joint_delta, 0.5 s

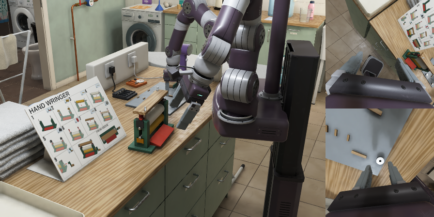R joints 40 62 -12 106 0 25 -148, 386 -465 93, -1 0 -100, -95 -30 1, 47. L joints 70 -11 3 139 36 49 110, 232 367 360, 44 -8 -89, 36 -90 25, 94. Torso joints 854. Base. Camera 80 1403 836, 17 -90 -40, -98 -19 0

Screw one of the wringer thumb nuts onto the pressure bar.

R499544518477493456512500 B500500500
